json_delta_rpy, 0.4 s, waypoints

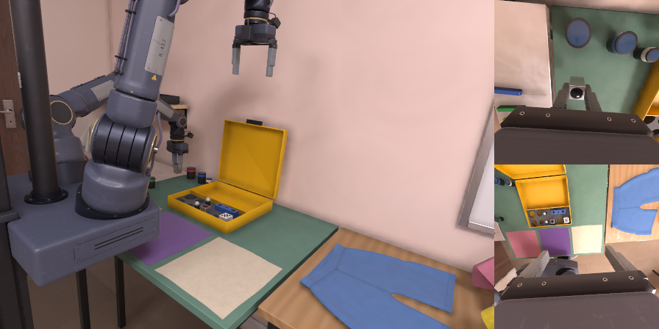R 434 -250 537, 0 0 -100, 0 -100 0, 110. L 632 305 85, 1 -1 -100, -3 -100 1, 28. Base. Camera -272 -771 502, 78 57 -27, 60 -79 8

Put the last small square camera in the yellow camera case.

{"right": {"position": {"x": 0.0, "y": -0.1, "z": 0.0}}, "left": {"position": {"x": -27.7, "y": -63.9, "z": 27.2}, "rotation": {"roll": 0.1, "pitch": 0.4, "yaw": 0.0}, "grip": 0.22}, "base": {"forward": 0.1, "left": 0.0, "turn_left": 0.0}}
